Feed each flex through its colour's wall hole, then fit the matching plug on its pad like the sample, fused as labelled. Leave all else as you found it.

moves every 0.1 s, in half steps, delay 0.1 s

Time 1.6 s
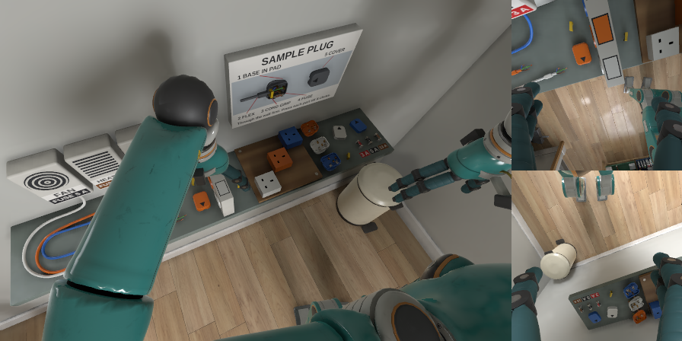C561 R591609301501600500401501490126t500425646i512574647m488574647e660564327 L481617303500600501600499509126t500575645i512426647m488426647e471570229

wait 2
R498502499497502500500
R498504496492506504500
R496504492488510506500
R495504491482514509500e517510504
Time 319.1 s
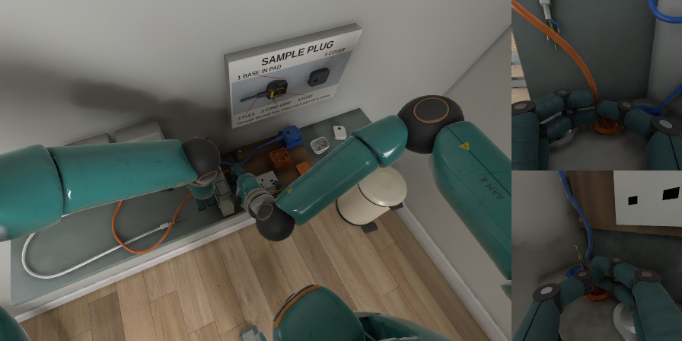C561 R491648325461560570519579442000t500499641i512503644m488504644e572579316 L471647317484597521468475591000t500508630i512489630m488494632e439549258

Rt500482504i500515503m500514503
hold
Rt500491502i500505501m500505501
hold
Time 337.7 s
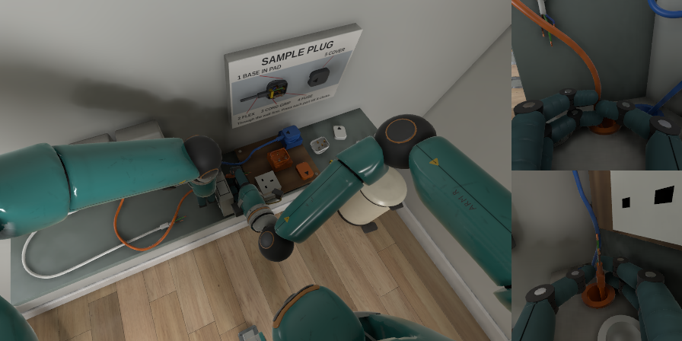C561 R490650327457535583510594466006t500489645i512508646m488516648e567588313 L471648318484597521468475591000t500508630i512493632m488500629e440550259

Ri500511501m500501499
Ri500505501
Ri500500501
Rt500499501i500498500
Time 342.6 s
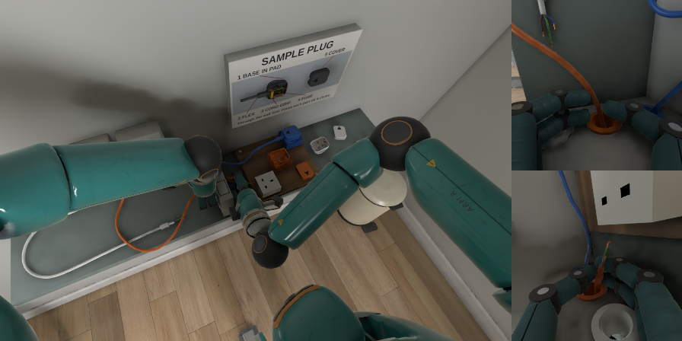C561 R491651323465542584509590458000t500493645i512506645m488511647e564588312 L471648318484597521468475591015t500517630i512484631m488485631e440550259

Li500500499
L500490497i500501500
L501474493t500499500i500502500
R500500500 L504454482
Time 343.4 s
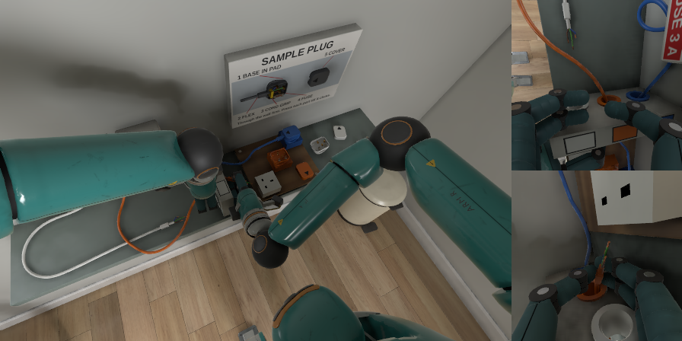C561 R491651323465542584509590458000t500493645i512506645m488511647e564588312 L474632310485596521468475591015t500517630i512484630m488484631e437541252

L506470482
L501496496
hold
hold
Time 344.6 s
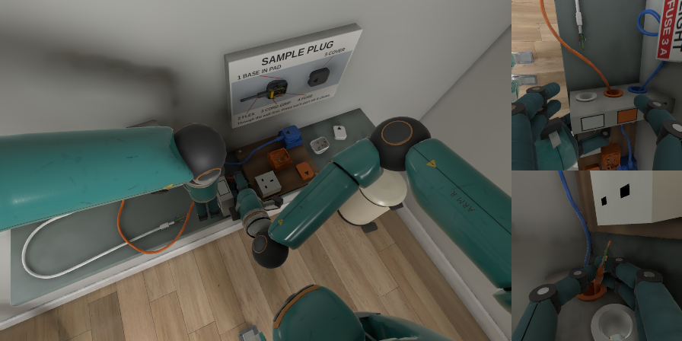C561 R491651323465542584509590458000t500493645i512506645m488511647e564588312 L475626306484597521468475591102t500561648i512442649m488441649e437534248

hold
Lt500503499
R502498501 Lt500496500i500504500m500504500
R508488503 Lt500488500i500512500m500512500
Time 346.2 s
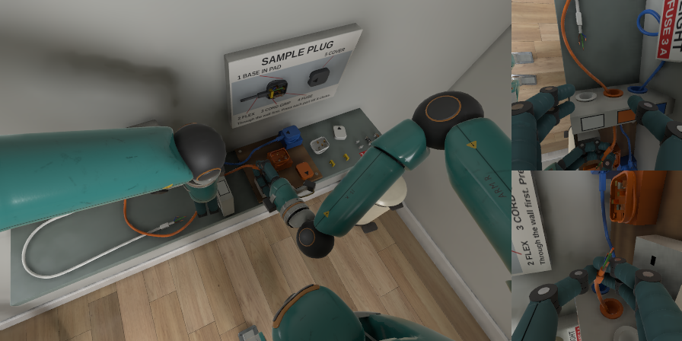C561 R508641328454529584517596476000t500494644i512504644m488511647e580578317 L475626306484597521468475591059t500545646i512468646m488468647e437534248

R534496509512490497500 Lt500489500i500512500m500512500
R535496510514490498500 Lt500488500i500506500m500510500
R535496510514490498500 Lt500488500i500505500m500505500
R535498510512490497500e542500502 Lt500487500i500504500m500504500
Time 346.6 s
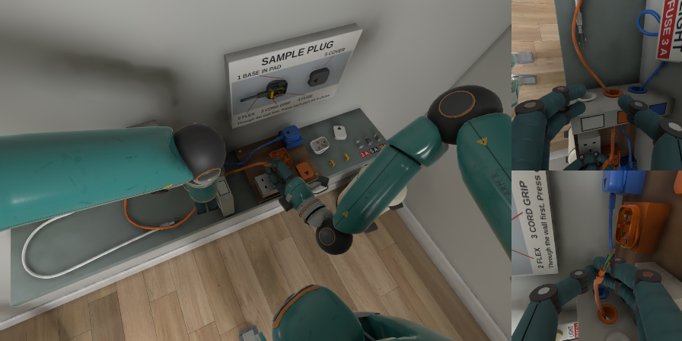C561 R516640331449522583520597487000t500494644i512504644m488511647e585575318 L475626306484597521468475591035t500532646i512480647m488480647e437534248

R535502510512490497500e554510502 Lt500488500i500503500
R535504510512490497500e561516500 Lt500497499i500503499m500504499
R533504510512490497500i500491496m500472484e558516497 Lt500497500i500501500m500501500
R521502506508492499500e537510498 Lt500497499i500502500m500502500
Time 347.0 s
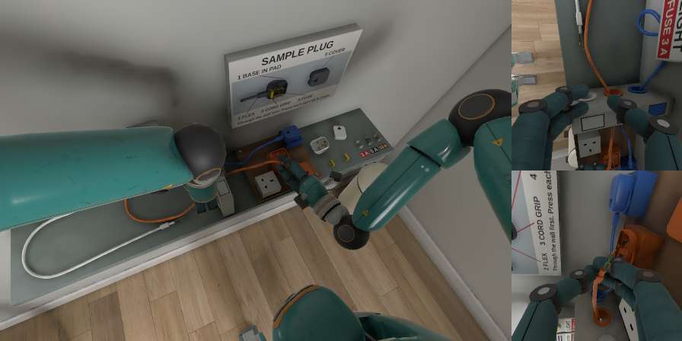C561 R524640333442515580523597499000t500494644i512504644m488511647e599578318 L475626306484597521468475591021t500522645i512483646m488484646e437534248

Lt500493498i500504499m500503499
Lt500499500i500501500m500500499
Lt500499500i500499500m500498500
R500500500 Lt500501501
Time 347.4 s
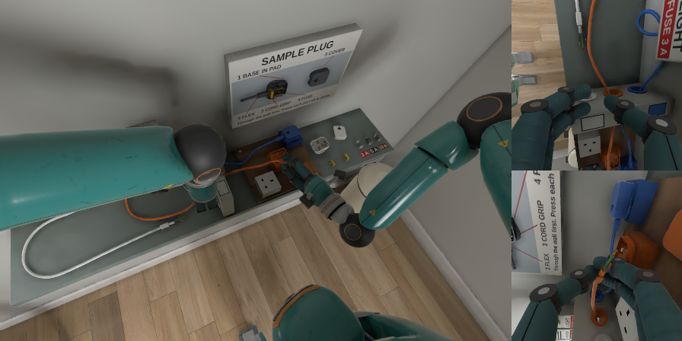C561 R525640333441514579523597500000t500494644i512504644m488511647e600578318 L475626306484597521468475591015t500518645i512485646m488485646e436535248

L505500504498500499500
L524490521496504489500
L546484542492506478500
L562492554489508471500
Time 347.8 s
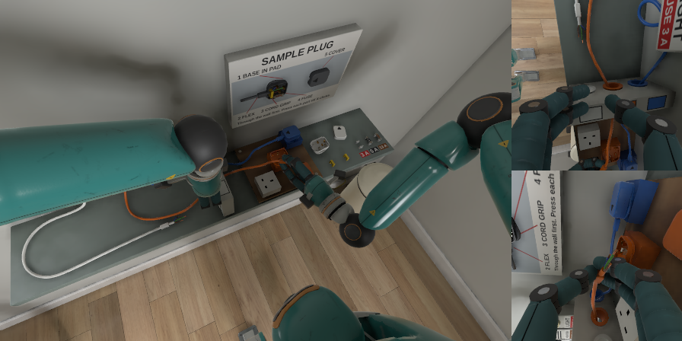C561 R525640333441514579523597500000t500494644i512504644m488511647e600578318 L481624311493598518468481593018t500518645i512484646m488483646e437537251

L570504560489508471500
L574512561489508471500
L574516561489508471500
L573518560491508473500
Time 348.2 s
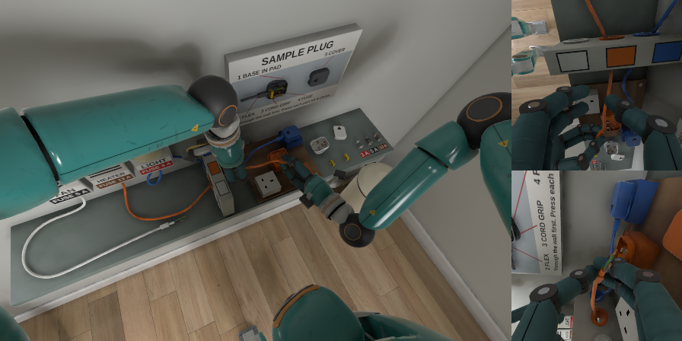C561 R525640333441514579523597500000t500494644i512504644m488511647e600578318 L495626322513599510471494596018t500518645i512484646m488483646e442545258

L572518557493508474500
Rt500521488i500491496m500471483 L563516549493506477500
L549512538495504481500
L528506522497502490500
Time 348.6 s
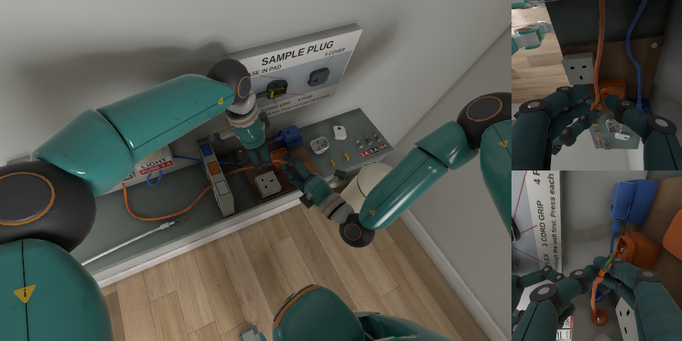C561 R525640333441514579523597500000t500494644i512504645m488511647e600578318 L511629333533594501477507597018t500518645i512484646m488483646e454562269

hold
L500500500
hold
hold
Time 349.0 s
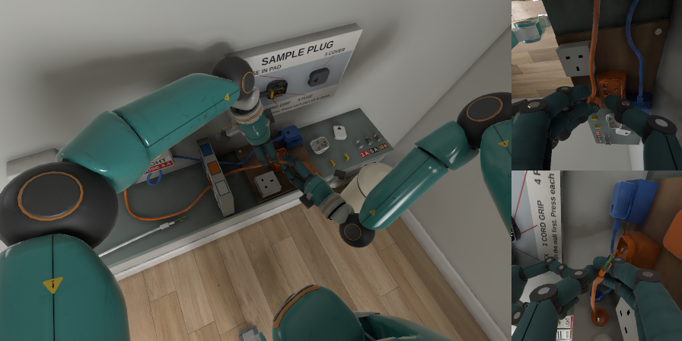C561 R525640333441514579523597500000t500494644i512504645m488511647e600578318 L513629334534594501478507597018t500518645i512484646m488483646e455563270

hold
L499500502
hold
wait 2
L507502501503516502500
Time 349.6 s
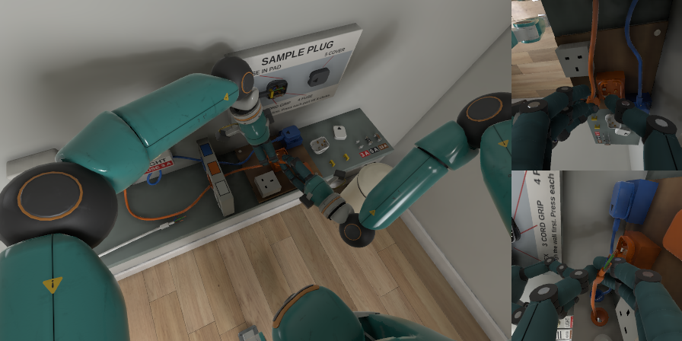C561 R525640333441514579523597500000t500494644i512504645m488511647e600578318 L512629334533594501477507597018t500518645i512484646m488483646e455563270

Ri500492497 L514504501503530505500
L518506499504534508500
L518510499505532507500
L516520500503520505500
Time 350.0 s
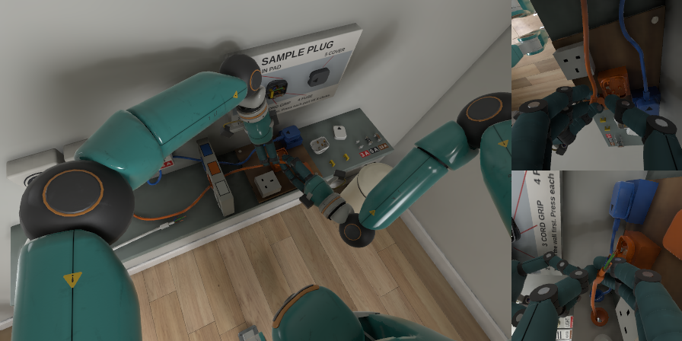C561 R525640333441514579523597500000t500494644i512504645m488511647e600578318 L515630334530595497494505600018t500518645i512484646m488483646e460564272

L511528499502508501500
L506520499
Rm500470482 L503508500500500500500
hold
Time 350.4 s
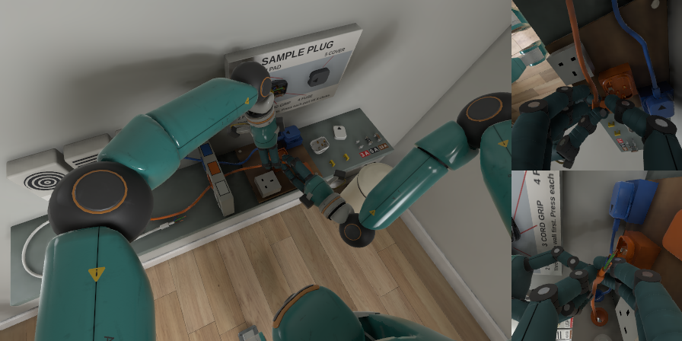C561 R525640333441514579523597500000t500494644i512504645m488511647e600578318 L517635334528596496504503600018t500518645i512484646m488483646e463567273

hold
L507506498499498502500
L512512497
L512514497499498502500
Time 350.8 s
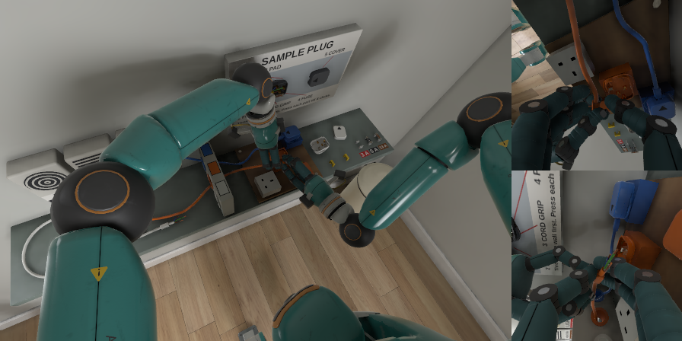C561 R525640333441514579523597500000t500494644i512504645m488511647e600578318 L518635334528596496503503600018t500518645i512484646m488483646e463567273

L511512499
L507508501
hold
L500500500
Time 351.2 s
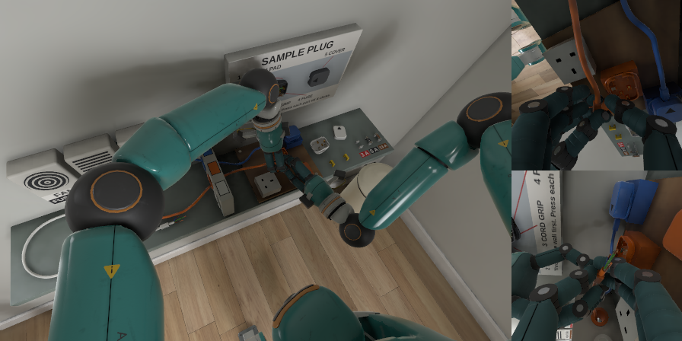C561 R525640333441514579523597500000t500494644i512504645m488511647e600578318 L520638334527596496502504600018t500518645i512484646m488483646e465568273

Lt500496500i500503500m500504500
Lt500495500i500504500
Lm500505500
Lt500495500i500504500m500505500
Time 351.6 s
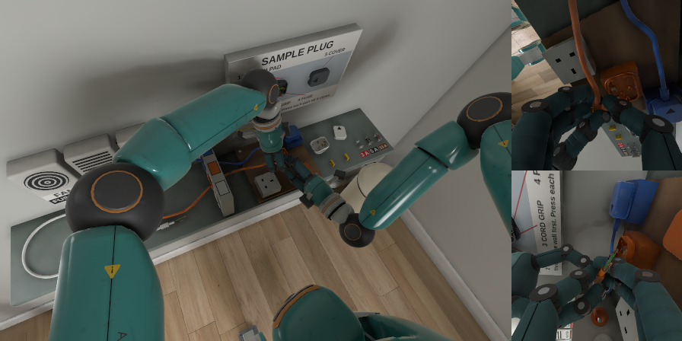C561 R525640333441514579523597500000t500494644i512504645m488511647e600578318 L520638334527596496502504600011t500515645i512486646m488486646e465568273

Lt500495500i500504500m500505500
Rt500520489 Lt500501500i500504500m500505500
Lt500501500i500504501m500500499
Li500505500m500500499
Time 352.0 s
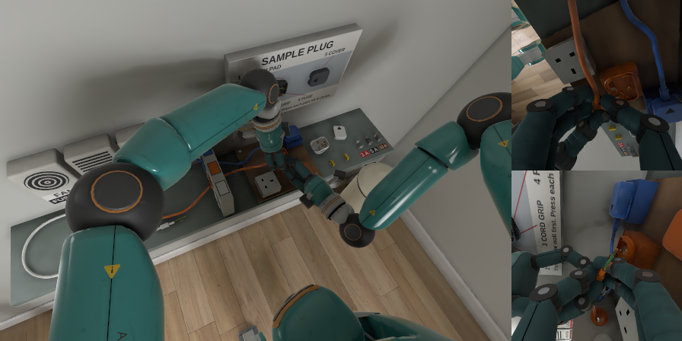C561 R525640333441514579523597500000t500494644i512504645m488511647e600578318 L520638334527596496502504600007t500514646i512490646m488489647e465568273

Li500505500
Li500506499
Li500506499
Li500507499m500499500
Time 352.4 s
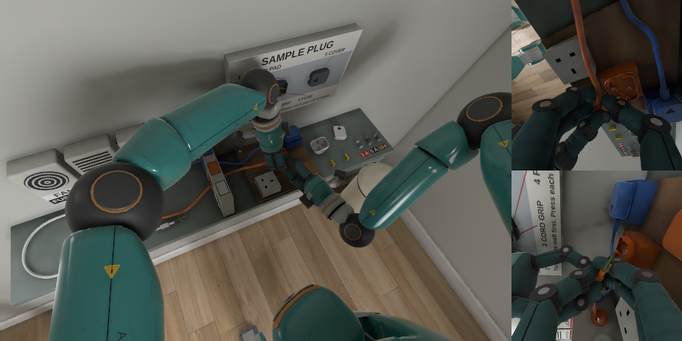C561 R525640333441514579523597500000t500494644i512504645m488511647e600578318 L520638334527596496502504600006t500515646i512493647m488489646e465568273

Lt500498499i500502499
Ri500493497m500469481 Lt500488495i500509496m500507498
Lt500478490i500516492m500515494
Lt500476488i500518491m500517493
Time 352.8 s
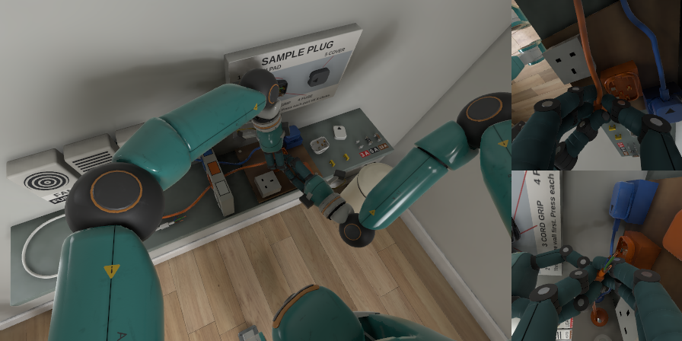C561 R525640333441514579523597500000t500494644i512504645m488510647e600578318 L520638334527596496502504600004t500513646i512495647m488490646e465568273

Lt500476487i500519490m500516492
hold
hold
hold
Lm500516493
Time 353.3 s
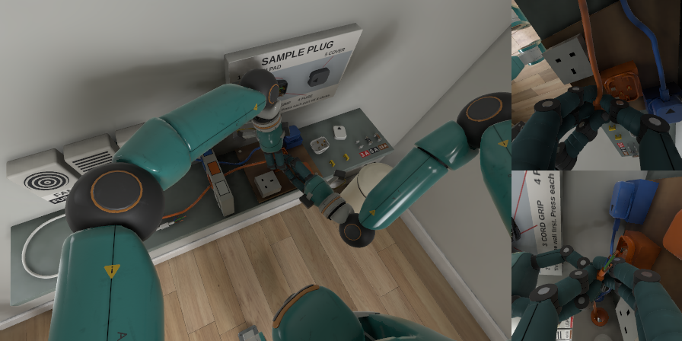C561 R525640333441514579523597500000t500494644i512504645m488510647e600578318 L520638334527596496502504600002t500512645i512495647m488491645e465568273

hold
L501500498
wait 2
Rt500515493i500495498m500476487
Rt500505497i500498499m500491496
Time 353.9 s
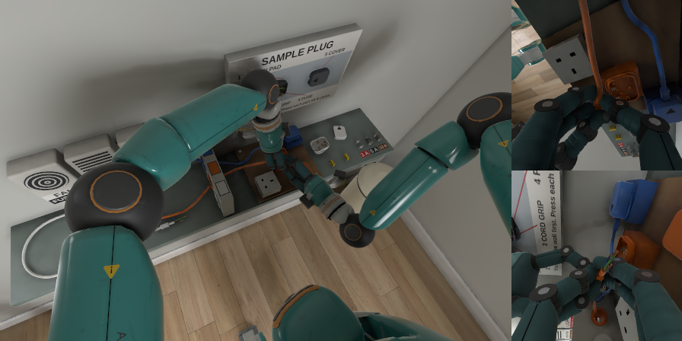C561 R525640333441514579523597500000t500494644i512504645m488510647e600578318 L520638334527596496502504600002t500512645i512495647m488491646e465568273

Rt500499500i500501500m500501500
Rt500498500i500502500m500502500
Rt500497500i500504500m500503500
Rt500496500i500505500m500504500
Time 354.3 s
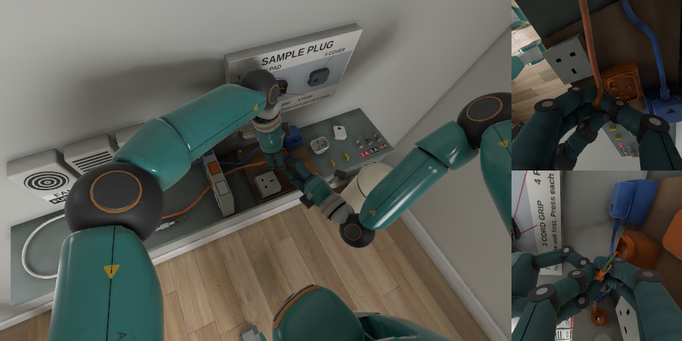C561 R525640333441514579523597500001t500491645i512505645m488513647e600578318 L520638334527596496502504600002t500512645i512495647m488491646e465568273

Rt500489500i500512501m500509499
Ri500511501m500507499
Ri500509501m500503499
hold
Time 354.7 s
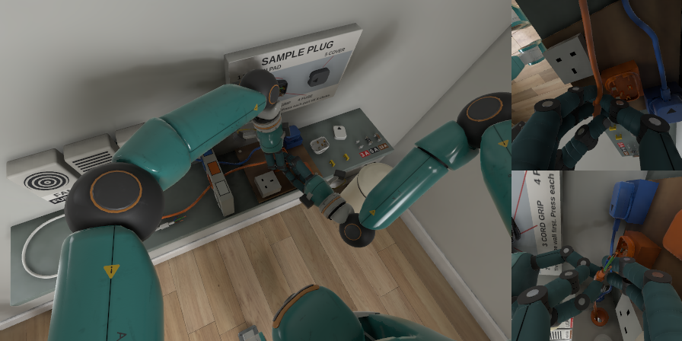C561 R525640333441514579523597500019t500482645i512516646m488520646e600578318 L520638333527596496502504600002t500512645i512495647m488491646e465568273

R501500498m500499500
R507502491
R516502482e521516496
R521500473e536524493
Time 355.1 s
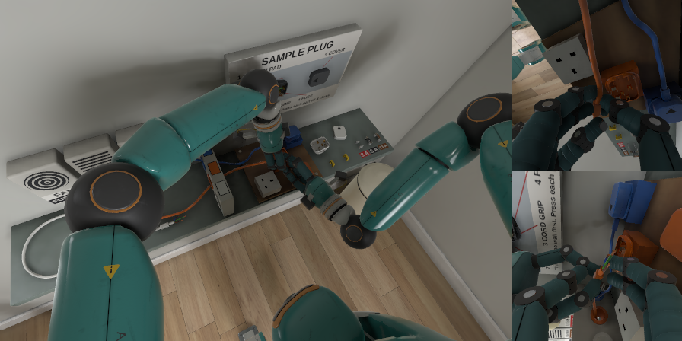C561 R526640332441514579523597500022t500480645i512518646m488519646e601578318 L520638333527596496502504600002t500512645i512495647m488491646e465568273

R522496472e537524491
R515496481e524516496
Re508508499
hold
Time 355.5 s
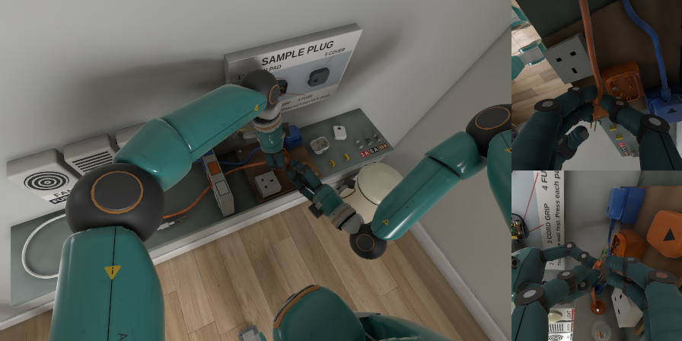C561 R530640327441514579523597500022t500480645i512518646m488519646e607583317 L520638333527596496502504600002t500512645i512495647m488491646e465568273

L499496502500500500500
hold
hold
R508498506487500494500t500496500i500505500m500504500 L493502502504486501500
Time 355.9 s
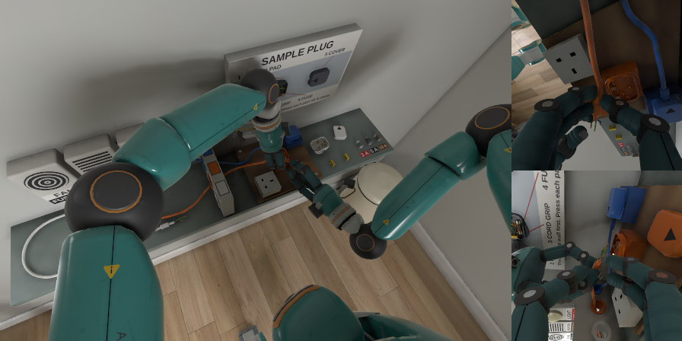C561 R529640327441514579523597500022t500480645i512518646m488519646e608583317 L520638334527596496502504600002t500512645i512495647m488491646e465568273

R516496512470500489500 L483502505510474500500e470474489
R519492512465498490500i500504500 L478500505514468501500e466466486
R521492506463498492500 L481500505514468501500
R523494503462498490500 L481502505513468500500
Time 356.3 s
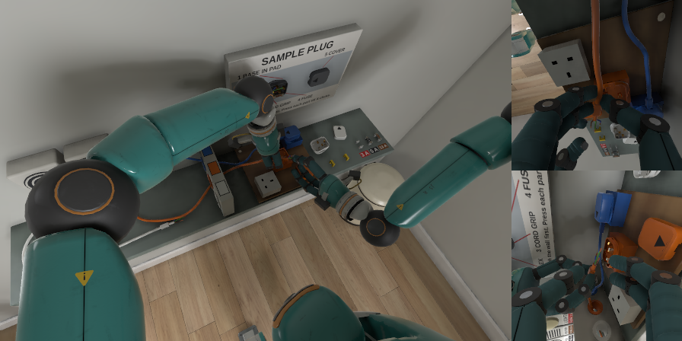C561 R533639329442533574529594481029t500476645i512523646m488523646e614573316 L517638335526596509483496598002t500512645i512495647m488490646e460564271

R523492500463498492500 L481502505512468501500
R525490497463498492500 L481508505512470501500
R525490494465496490500 L485516503510474500500
R519492495465496490500 L490522503507482501500
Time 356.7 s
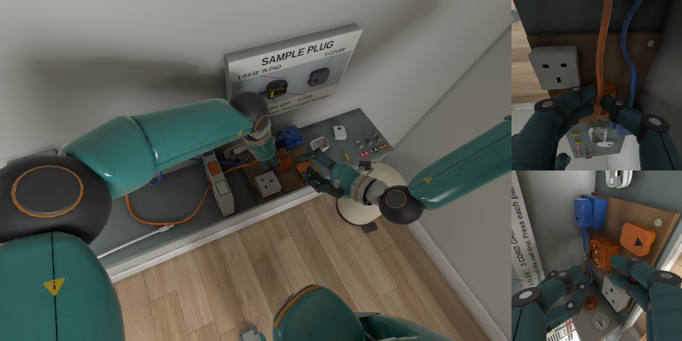C561 R538638329444556561535583457030t500476645i512523646m488523646e624558310 L512640337522595523461487591002t500512645i512495646m488490646e456558269

R511494496462498490500 L496524502504490501500
R497498500462498490500e494450485 L499518502
R482500504462498490500e475458496
R469504504463498489500e452458506
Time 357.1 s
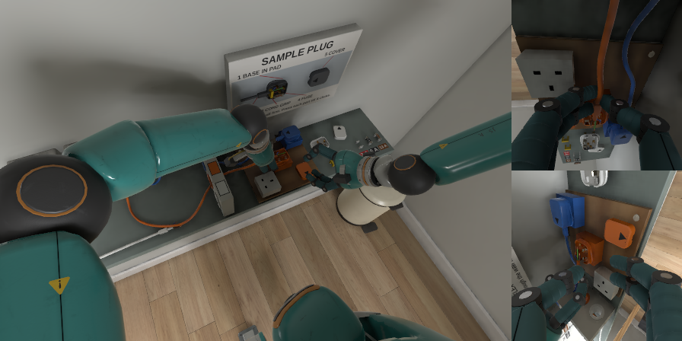C561 R539637328447574542542566437030t500476645i512523646m488523646e628546305 L512643337520594527455484588002t500512645i512495646m488490646e456558269

R465504503465496490500e435456508
R470504502474498495500
R480502502482500496500
R488502499487500497500
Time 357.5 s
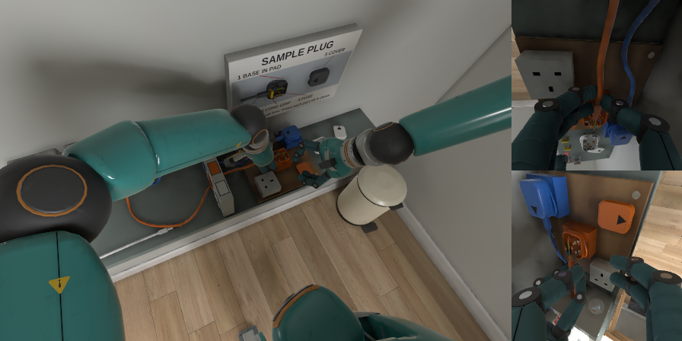C561 R532638328451584523546547425030t500476645i512523646m488523646e613536306 L511643337520594527455484588002t500512645i512495646m488490646e456558269

R490502500488500496500
R491506498487498494500e437466493
R487502500488498496500e441472491
R482502506488500499500e491512508
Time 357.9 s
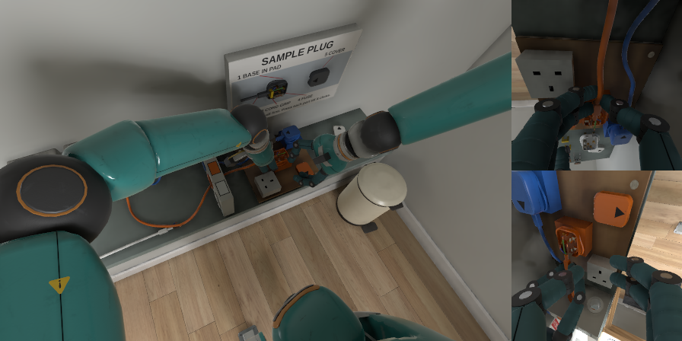C561 R530639328453587515548539422030t500476645i512523646m488523646e604530305 L511643337520594527455484588001t500512645i512495646m488490646e456558269

R479500507484500495500e541556525
R483504502477500494500e545570530 L501502498
R484502500480498497500
hold
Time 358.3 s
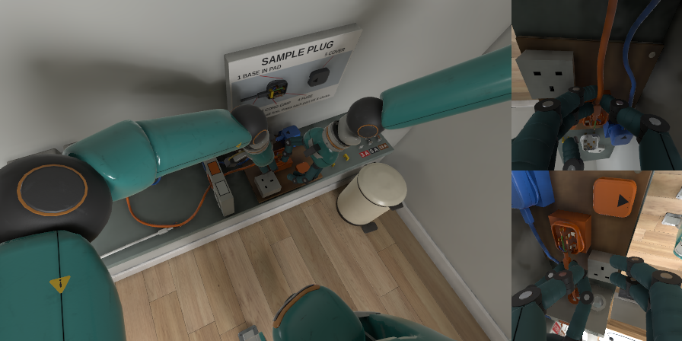C561 R526639329456590504549528417030t500476645i512523646m488523646e607538309 L512644337520594527455484588001t500512645i512496646m488490646e456558269

R496498499
R500500500500500500500
hold
hold
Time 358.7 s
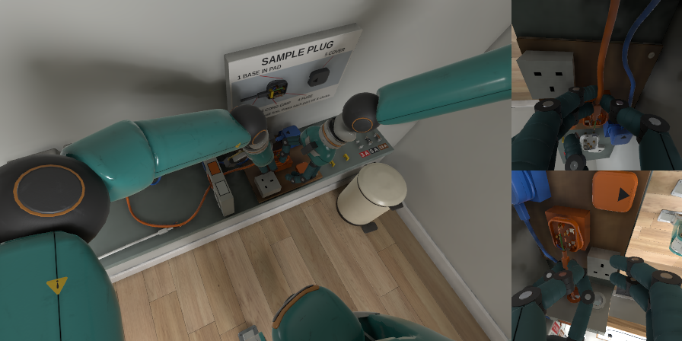C561 R525639328456590501550525417030t500476645i512523646m488523646e608541310 L511643337520594527455484588001t500512645i512496646m488490646e455558269

hold
R497504508 L499506502501500498500
R494510518e498522509 L499512502501500496500
R491516524e499530512 L498514503502498494500
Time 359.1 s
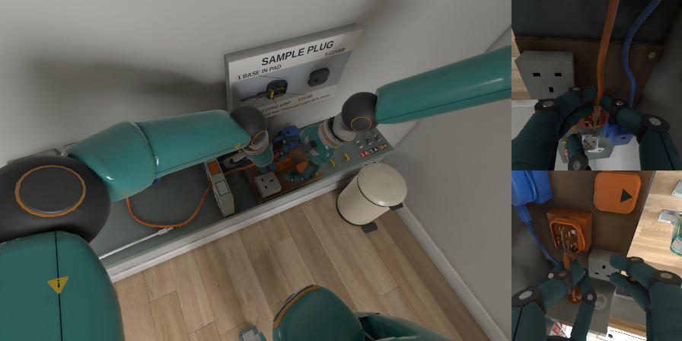C561 R525640330456590501550525417030t500476645i512523646m488523646e608542311 L511644337521594527455484588001t500512645i512496646m488490646e455558269

R491516524e499530512 L499512504502498494500
R493514522 L499508502
R494512521
R494506513
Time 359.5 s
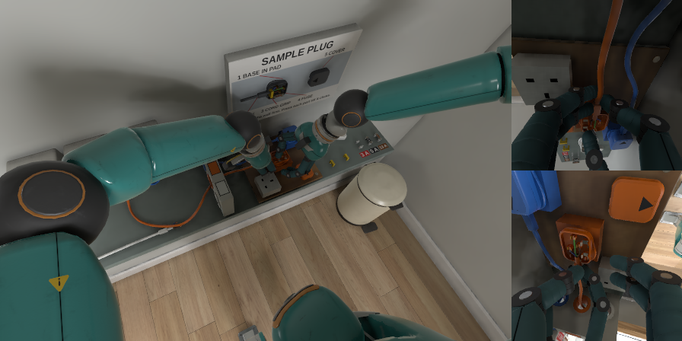C561 R523643335456590501550525417030t500476645i512523646m488523646e607548313 L511646338523593528454485588001t500512645i512496646m488490646e454561269

hold
hold
hold
R499506502 L500502500498500496500
R499514502 L500502500497500495500
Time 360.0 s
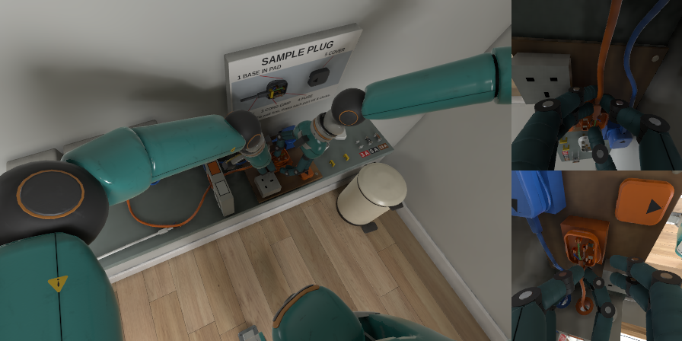C561 R523644336456590501550525417030t500476645i512523646m488523646e607550314 L511646338524593528454485588001t500512645i512496646m488490646e453561269

R497518500 L499502502498500496500
R499514502500502500500
R502512501
R503512500
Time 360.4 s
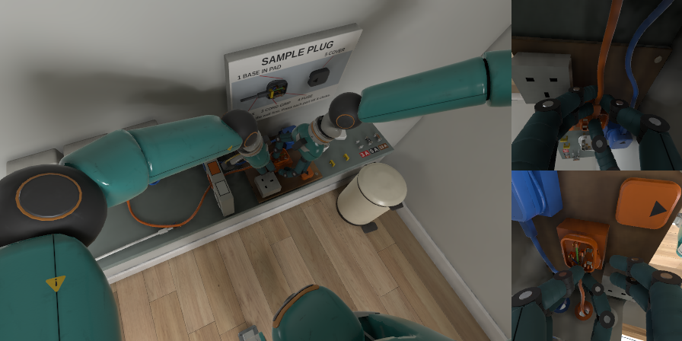C561 R522647336456590501549525417030t500476645i512523646m488523646e606551314 L511647338526593527454488588001t500512645i512496646m488490646e453562269

R501510498t500499501
Lt500478488
Lt500484492i500511494m500511495
Lt500495497i500498498m500502498
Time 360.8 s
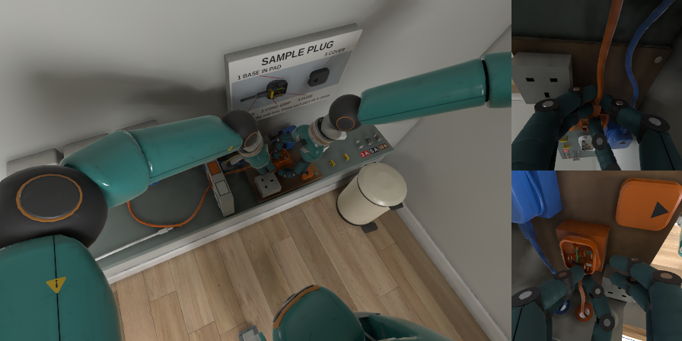C561 R522647336456590502549526417030t500476645i512523646m488523646e605552314 L511647338526593527454487588001t500512645i512496646m488490646e453563269

Rt500499501 Lt500504500i500490500m500495500
Lt500505501i500489501m500495501
Lt500505501i500490501m500495501
Rt500499501 Li500495501m500497501
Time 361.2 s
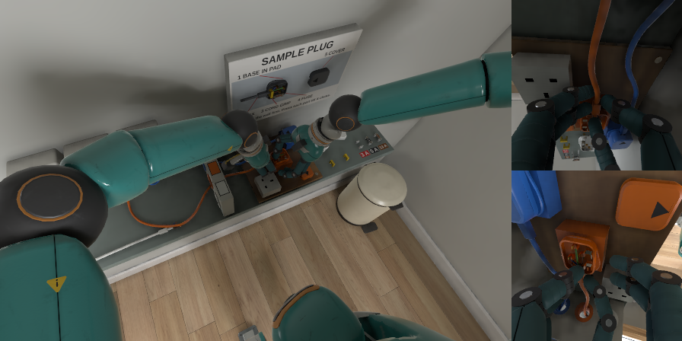C561 R522647336456590502549526417030t500476645i512523646m488523646e605552314 L511647338526593527454487588011t500515645i512487646m488486646e453562269

Lt500501500m500499500
R502508501t500499501 Li500501500
R502514501
R503520500
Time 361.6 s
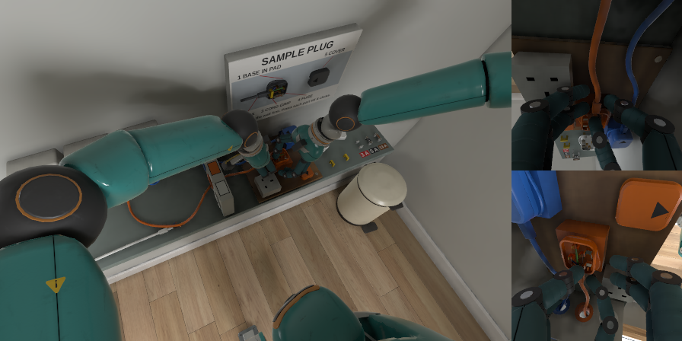C561 R522647336455590502549526417029t500477645i512523646m488523646e605552314 L511647338526593527454487588015t500517646i512484647m488484647e453562269

R503526500t500498502
R504530498
R504530498t500497502
R505530497
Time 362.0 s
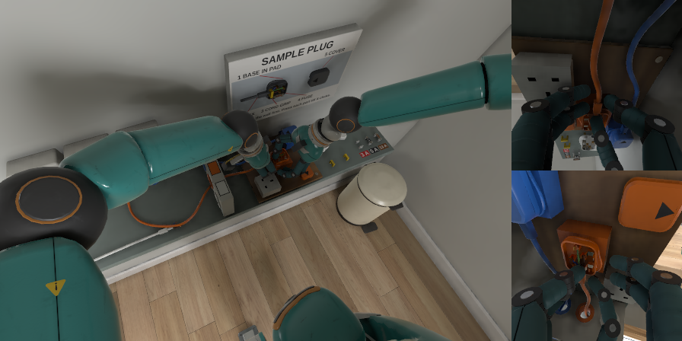C561 R522648336454589504548528417028t500478645i512523646m488523646e605552314 L511647338526593527454487588015t500517646i512485647m488484647e453562269

Rt500496502
Rt500495503
Li500499500
hold
Rt500495503 L498498506
L497498508
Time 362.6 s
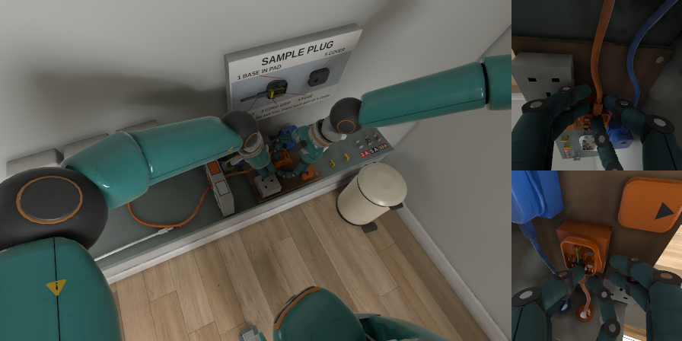C561 R522648336454589504548529417029t500477645i512523646m488523646e606552315 L511647337526593527454488588015t500517646i512485646m488484647e453563269

hold
Rt500494503
Rt500494504
hold
R504532498t500494504
R504536498t500493503
R505540497 L499500504
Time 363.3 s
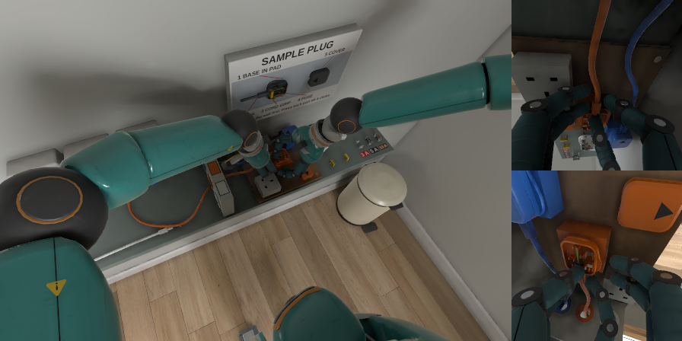C561 R522648336454588504548529417029t500477645i512523646m488523646e606552314 L511646338526593527454487588015t500517646i512485647m488484647e453563269

hold
hold
R504538498
hold
R504540498
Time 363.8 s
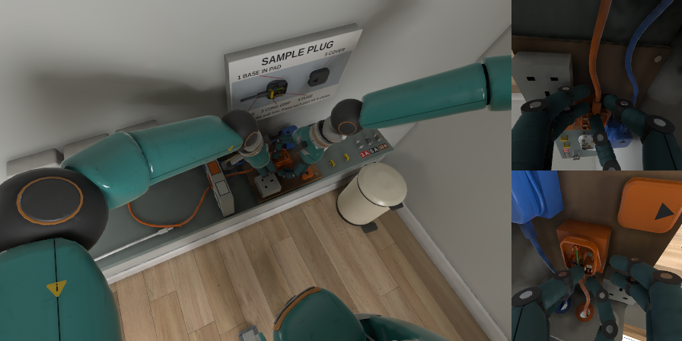C561 R522648336453588505548530418029t500477645i512523646m488523646e606552314 L511646338526593527454487588015t500517646i512485647m488484647e453563269

R504544498t500493504
R505546497e481520508
hold
hold
R505524497
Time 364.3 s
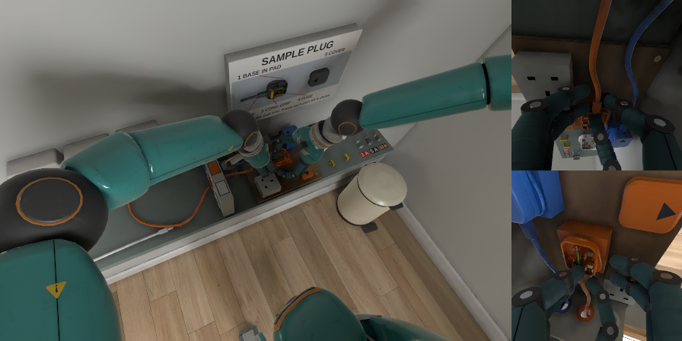C561 R522648336453588505548531418029t500477645i512523646m488523646e605552314 L511646338526593527454487588015t500517646i512485647m488484647e453563269

R505504497 L498500506
R503484500 L498488506
R503470500494502495500t500504500i500496500m500497500e503482492 L499476502
R510470500494514495500t500507498m500496500 L500472500
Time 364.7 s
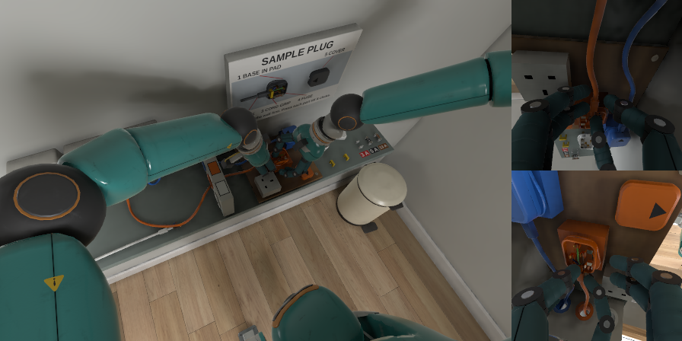C561 R522645336456590502549526417035t500471648i512523646m488523646e606551314 L511645339526593527454487588015t500517646i512485647m488484647e452562269

R523486500492526494500t500508497i500496500 L497474495t500504500i500496500m500496500
R529500502491532493500i500496500m500496500 L476472481496500502500t500507500i500493500m500493500
R530502504491534493500t500503499i500499500m500499500 L454462468493500505500i500493500m500493500
R528502504491534493500t500508498i500496499m500496499e507490495 L438452459492502507500
